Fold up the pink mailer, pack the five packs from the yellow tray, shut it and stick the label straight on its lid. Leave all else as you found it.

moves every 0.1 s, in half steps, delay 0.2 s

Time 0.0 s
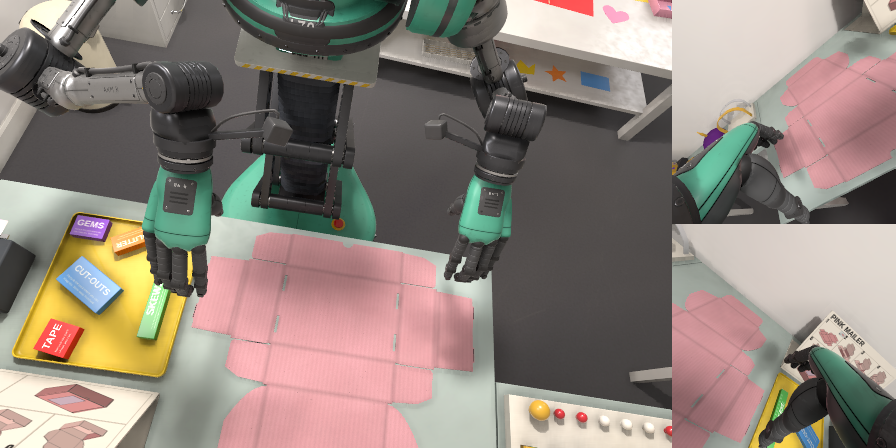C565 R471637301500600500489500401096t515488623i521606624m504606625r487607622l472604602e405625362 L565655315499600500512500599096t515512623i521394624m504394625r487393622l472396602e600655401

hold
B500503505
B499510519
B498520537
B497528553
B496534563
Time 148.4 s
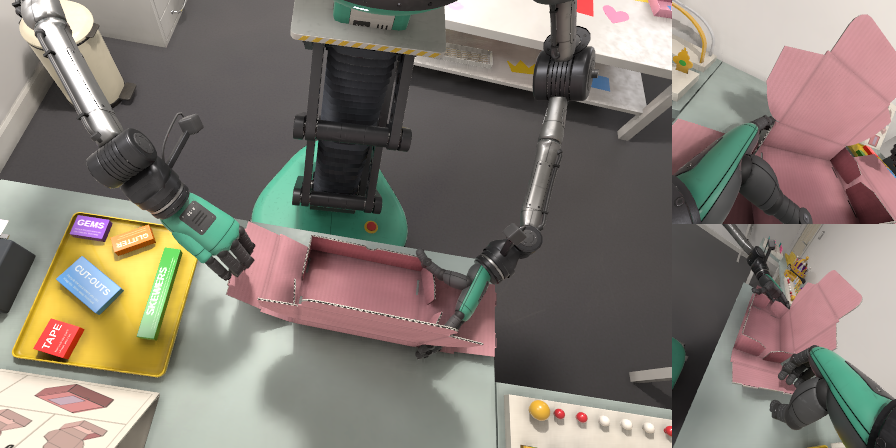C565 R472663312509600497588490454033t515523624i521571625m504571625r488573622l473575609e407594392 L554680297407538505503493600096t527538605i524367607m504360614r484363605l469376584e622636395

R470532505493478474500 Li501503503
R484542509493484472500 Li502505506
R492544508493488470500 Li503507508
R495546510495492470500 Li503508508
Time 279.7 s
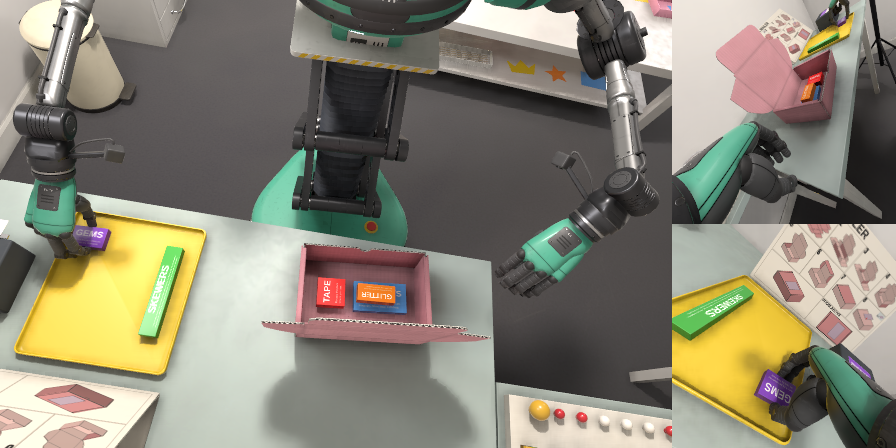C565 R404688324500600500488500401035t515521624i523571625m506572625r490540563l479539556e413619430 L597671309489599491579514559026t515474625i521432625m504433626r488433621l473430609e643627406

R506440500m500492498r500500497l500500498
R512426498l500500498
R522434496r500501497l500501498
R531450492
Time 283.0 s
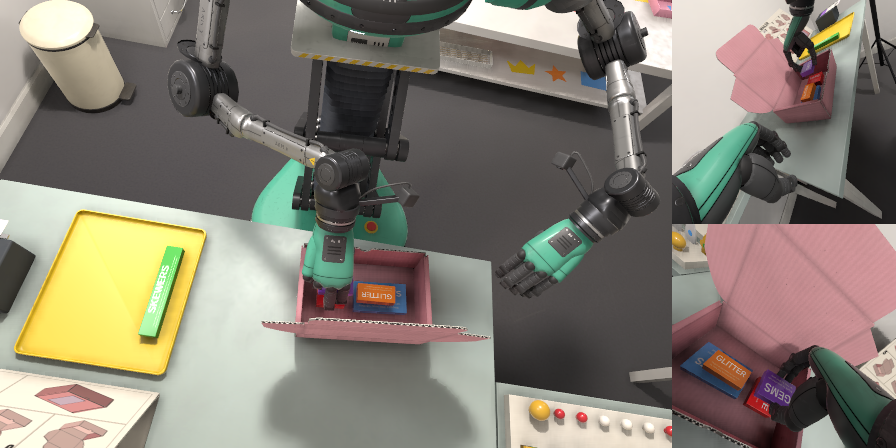C565 R519674302499600500496500400035t515521624i523570625m507571625r490542556l478541551e456647381 L597671309489599491579514559026t515474625i521432625m504433626r488433621l473430609e643627406

R498524501
hold
hold
hold
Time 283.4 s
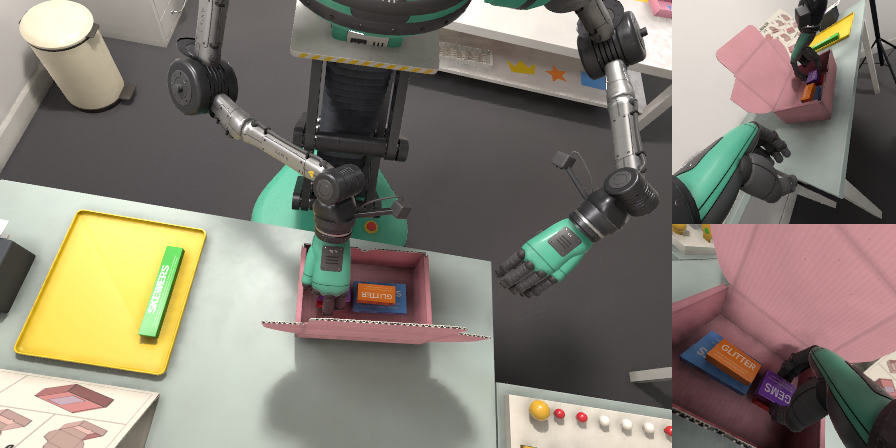C565 R519682302500600500496500400035t515521624i523570625m507571625r490542556l478541551e456648383 L597671309489599491579514559026t515474625i521432625m504433626r488433621l473430609e643627406

Rt500511498i500495499m499495499r500501500
Rt500504500i500498500m500498500r500501500
Rt500499500i500501500m500501500r500499500
Rt500499500i500501500r500499500
Rt500499500i500502500m500502500
Rt500498500i500502500m500502500
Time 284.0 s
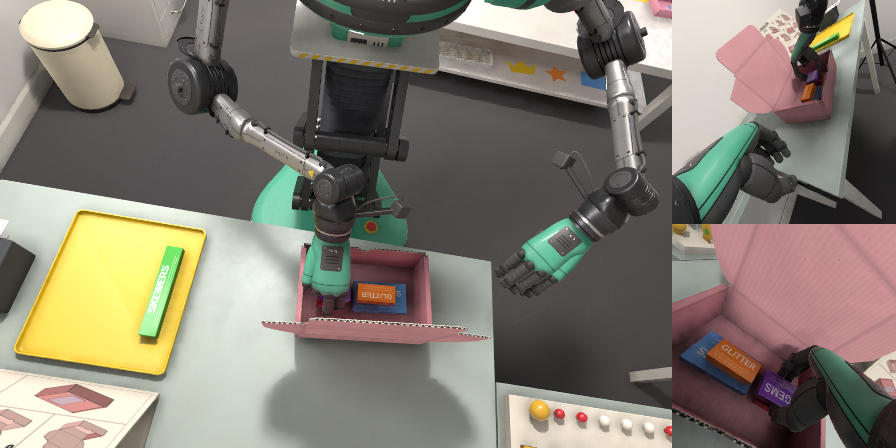C565 R519683302500600500496500400038t515519624i524571625m506572625r490542556l478541551e456648383 L597671310489599491579514559026t515474625i521432625m504433626r488433621l473430609e643627406

Rt500494500i500507500m500507500r500500501l500499501
Rt500490500i500514500m500513500r500498503
Rt500492500m500511500r500499506l500499504
Ri500506500m500506500l501499503
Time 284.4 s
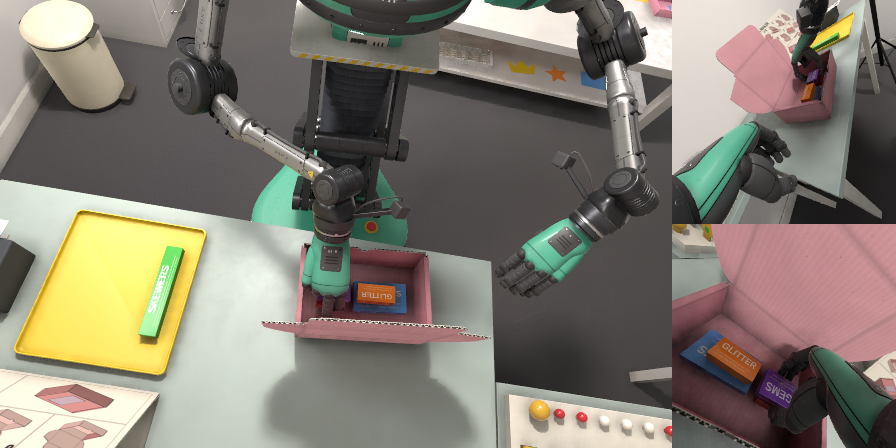C565 R518683302500600500496500400046t515515624i524576625m506577625r490542557l478541551e456648383 L597671309489599491579514559026t515474625i521432625m504433626r488433621l473430609e643627406

Rm500501500r500500503l501499506
Ri500499500m500499500r500500502
R500496500r500500502l500500504
R500488500r500500502
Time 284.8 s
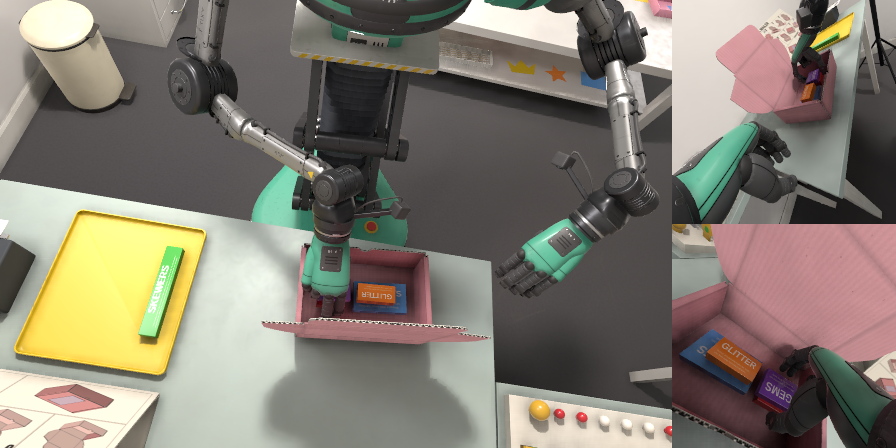C565 R518683302500600500496500400061t515509624i524585625m507585625r490541562l479539557e456648383 L597671309489599491579514559026t515474625i521432625m504433626r488433621l473430609e643627406

R500474500r500500502
R502452499r500500502
R498434501
R486426503500494500500
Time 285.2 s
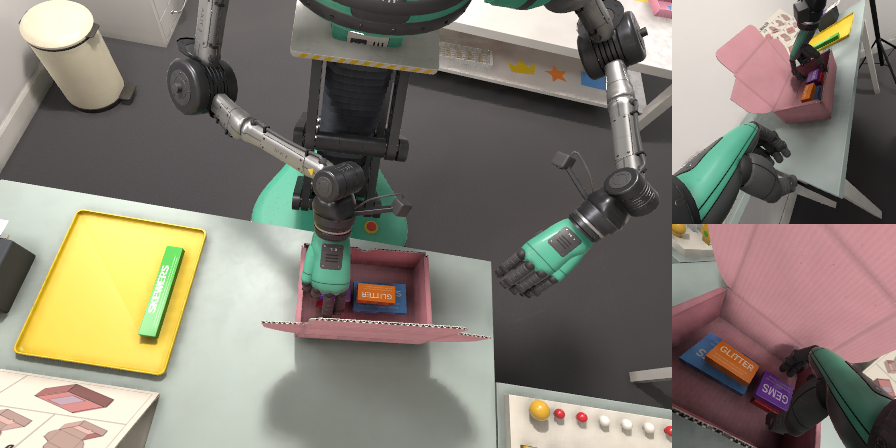C565 R518679302500600500496500400061t515509624i524585625m506585625r490540565l478539559e456648383 L597671309489599491579514559026t515474625i521432625m504433626r488433621l473430609e643627406

R463430503501486502500
R427456506501474502500e425476511
R398482508502462499500e393468534
R381496513502456499500e380458552
